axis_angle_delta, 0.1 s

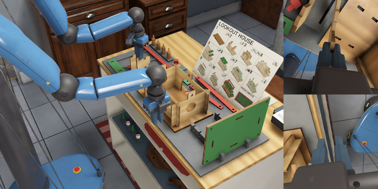R 571 -115 146, 0 0 -100, -84 -54 0, 17. L 487 329 153, 3 0 -100, 81 -59 2, 5. Base. Camera 578 -1037 1063, -5 76 -65, 100 3 -5

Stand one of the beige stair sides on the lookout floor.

right position: 0.0 0.0 0.0
left position: 0.4 -1.2 0.1; rotation: -0.01 -0.08 1.00 9.0; gripper: 0.0
base: 0.0 0.0 0.0
